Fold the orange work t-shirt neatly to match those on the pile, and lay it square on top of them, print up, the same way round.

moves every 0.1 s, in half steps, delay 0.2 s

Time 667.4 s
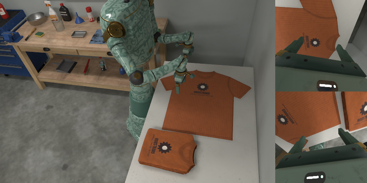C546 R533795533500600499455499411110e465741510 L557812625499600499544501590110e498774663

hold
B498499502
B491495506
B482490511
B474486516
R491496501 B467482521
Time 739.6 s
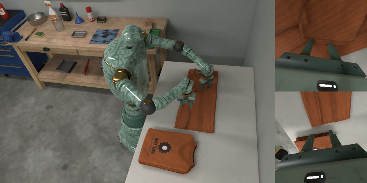C546 R538819508500600501596500473050e478762468 L590871596499600500585500553050e541789642

hold
hold
L501478496500504500500
L502458494500506500497e508470507
L501450496500508500496
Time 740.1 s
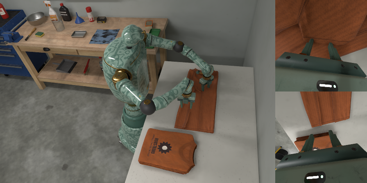C546 R538819508500600501596500473050e478762468 L590871596500600500585500553050e541789641

L499454502500512500495
L495458513500518500500
L489460530500524500492
L480464552500528500500
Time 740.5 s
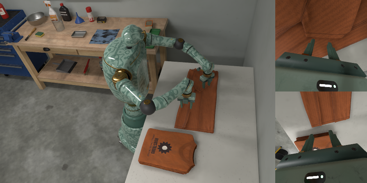C546 R538819508500600501596500473050e478762468 L591862595500600500588500548042e543783644

L474466569500530500492
L467470584499530502500
L464476591499530502493
L462484590499532502500
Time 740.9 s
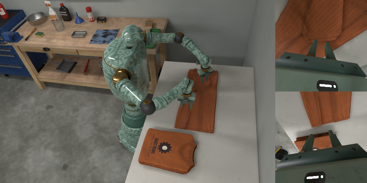C546 R539819508500600501596500473050e478762468 L587854605501600500596499529026e543778659

L462492584502532501495
L465500577502530501500e471490572
L467504571501526503496
L466506568499526502500
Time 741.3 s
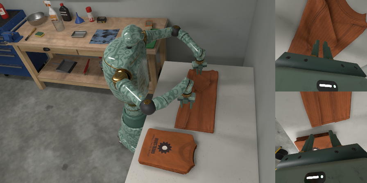C546 R538819508500600501596500473050e478762468 L579850624501600500600499507014e538775680

L468508563500524500500
L470512557500522500500
L472516553501520503497
L474516546501518503500
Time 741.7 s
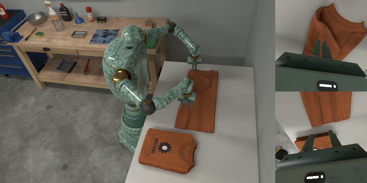C546 R538818508500600501596500473050e478762468 L572851638501600500599499487010e530774693

L480514537500514500500
L487508523500508500500
hold
hold
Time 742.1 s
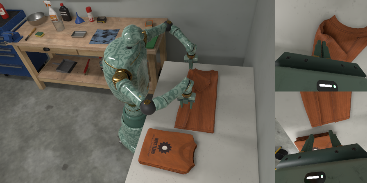C546 R539819508500600501596500473050e478762468 L567855648500600500597500474004e524775701

hold
L500508500
L501520503
L501528503
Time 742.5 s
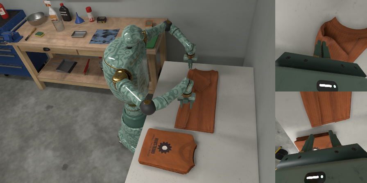C546 R539819508500600501596500473050e478762468 L566855649500600500596500473004e523775702

L502532501
L499536502
L499536502
L495534502
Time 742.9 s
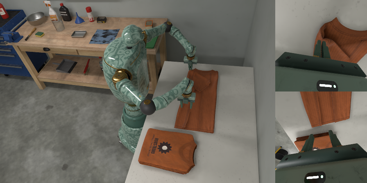C546 R539819508500600501596500473050e478762468 L567861649500600500596500473004e524778701

L494534504
L492530504
L492522504
L495512502
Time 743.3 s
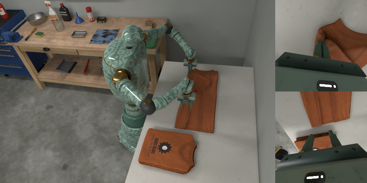C546 R538819508500600501596500473050e478762468 L566869650500600500596500473004e524781699

hold
hold
hold
L500478500500502500504
L500456500500504500506
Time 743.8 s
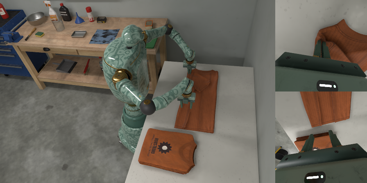C546 R538819508500600501596500473050e478762468 L565872650500600500596500473004e524782699

L502440501500506500500
L503432499500506500508
L507426494500512500500e499464508
L511424489500520500509
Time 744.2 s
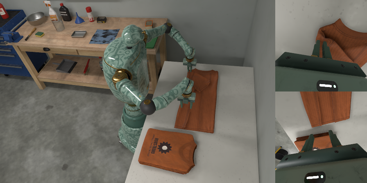C546 R538819508500600501596500473050e478762468 L565864650500600500596500470010e523779701

L517424483500524500500
L524424477502524501508
L529430473502524501500
L531436469500522500505
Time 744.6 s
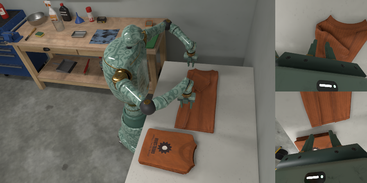C546 R538819508500600501596500473050e478762468 L568848648500600500591499458027e523772702

L528448470500518500500
L525458473500514500500
L514476484500508500500
hold
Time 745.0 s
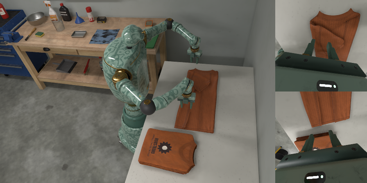C546 R538819508500600501596500473050e478762468 L574834642500600500583500444040e528768697

hold
hold
hold
B500500499
B501496492
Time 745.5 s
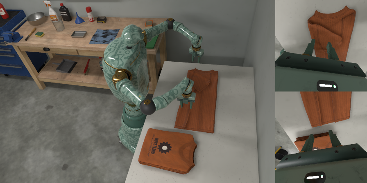C546 R538819508500600501596500473050e478762468 L576831640500600500581500441040e530767695

B503489478
R497500497500500500500 B505481462
B507475448
R498502495500500500500 B508470437
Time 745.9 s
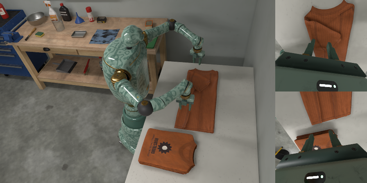C546 R535818501500600500595500469050e474762464 L578832632500600500578500438040e533767690

B508467431
B507465429
R498498499 B507466432
B507469437
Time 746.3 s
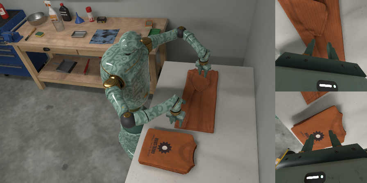C546 R514819470500600500587500451050e450762447 L582832589500600500565500424040e547767659

B507474447
B505481460
B503488474
hold
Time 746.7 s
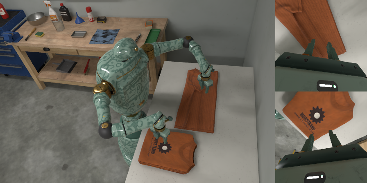C546 R490819445500600500577500437050e421762433 L577831551500600500551500414040e556767623

hold
hold
hold
hold
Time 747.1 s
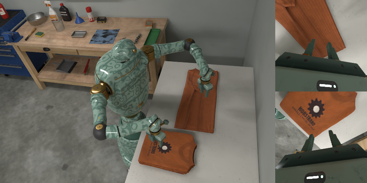C546 R485819442500600500575500434050e413762431 L576831545500600500548500412040e557767614

hold
hold
R500500504 L500500500
R509508516500508500500 L500504489500504500500
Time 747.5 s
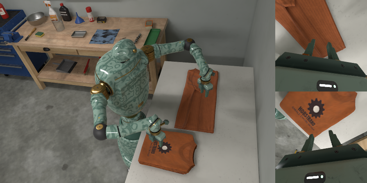C546 R485819442500600500575500434050e414762431 L576831545500600500548500412040e557767615

R517516530500514500500 L498510478500510500500
R526522539500518500500 L498514471500514500500
R529524547500522500497 L500516466500516500500
R532528552500526500500 L499518461500518500500
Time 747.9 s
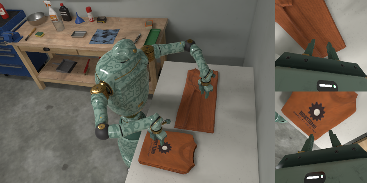C546 R488821446500600500571500429050e416762432 L576833542500600500544500410040e558768612

R534530557500528500500 L498520459500518500500
R536532563500530500500 L497520456498520499500
R538534565500530500500 L498522454498522499500
R541536568501532498500 L498524452500522500500
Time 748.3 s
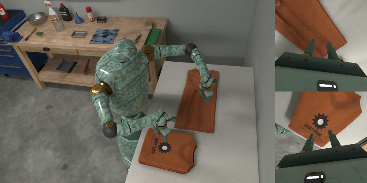C546 R495827457500600500555500417047e426763434 L576837533500600500532500405040e559770604

R543536569501532498500 L497524450500522500500
R543536569500534500497 L497524450498524499500
R543538569500534500500 L497524450499524497500
R544538572501534498500 L499524451501524498500
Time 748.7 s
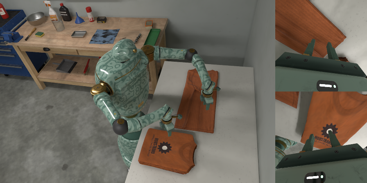C546 R504836472500600500534500406047e439766440 L575842523499600500515500401040e558774593

R543536569501532498500 L497524450500522500500
R541536568500532500500 L497524450498522499500
R540534566500532500500 L498522452498522499500
R538532563501530498500 L499520457500520500500
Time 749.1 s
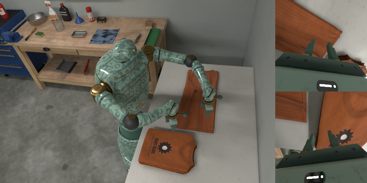C546 R513844487500600500509500400044e453769450 L575848512499600500498500400040e555779581

R538530559501528498497 L499518457500518500500
R534528553501526498497 L498518461499518497500
R529526549500522500500 L498518465499516497500
R526522546500520500500 L499514468498514499500
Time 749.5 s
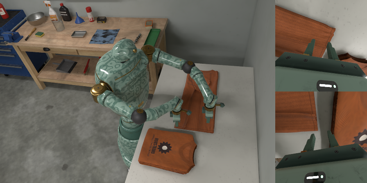C546 R522851500499600500487500401041e463774462 L575853502499600500483500402040e551783569

R522518538499518497500 L499510474500512500500
R511510521499510497500 L499506485
hold
R500498500
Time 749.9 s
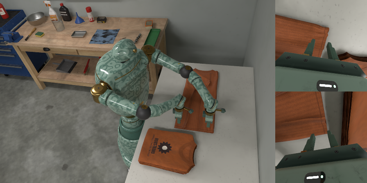C546 R527856509500600500473500404041e469778472 L575856496499600500473500404040e545785560

hold
R500502500500500500503 L499502502500500500503
R500512500 L499510502
R499522502500500500505 L501522503500500500503
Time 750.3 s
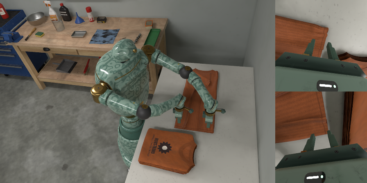C546 R527856509500600500473500404041e470778473 L575856496500600500473500404043e545785559

R499530502 L502532505
R499536502 L502536505
R499540504 L500538504
R500538504500500500504 L500538504498500499504
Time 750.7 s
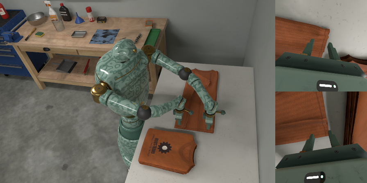C546 R527861509500600500472500404046e470781474 L576862496500600500473500404046e543788558

R499534502 L500534504
R499526502 L503526503
R499514502 L501514503
hold
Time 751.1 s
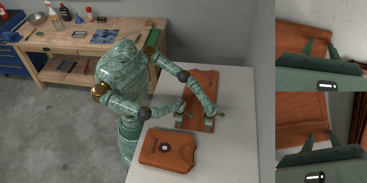C546 R527869510499600500472499404050e470787477 L576869497500600500473500404050e540792557

hold
hold
hold
hold
L498498499
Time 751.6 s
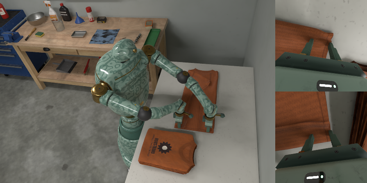C546 R527871510499600500472500404050e470788478 L576871497500600500473500404050e539793556

hold
hold
hold
R500502500 L498502499
R500504500 L498504499
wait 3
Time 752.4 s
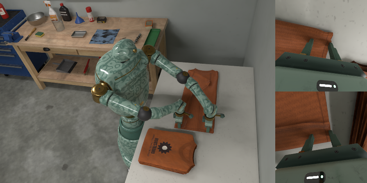C546 R527871510499600500472500404050e470788478 L576871497500600500473500404050e539793555

hold
R498504499 L500502500
R498506499 L500504500
L499504502
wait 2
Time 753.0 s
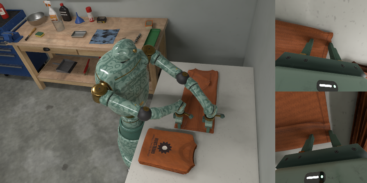C546 R527872510499600500472500404050e469789478 L576872497500600500473500404050e538793554

L500500500
hold
hold
R499504502 L500502500
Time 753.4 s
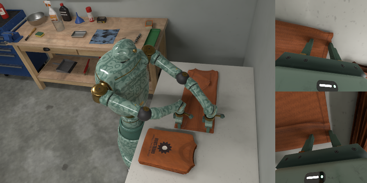C546 R527872510499600500472500404050e469789478 L576872497500600500473500404050e538793555

R499506502 L500506500
hold
hold
hold
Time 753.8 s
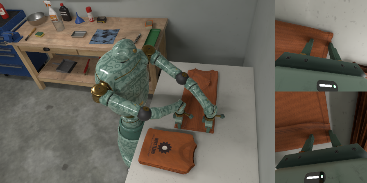C546 R527872510500600499472499404050e470789478 L576872497500600500473500404050e537793554

R499504502502500501494 L499504502500500500494
R500504504503500499490 L500504504500500500490
L500504506
R502506507500500500493 L500504506502500501494
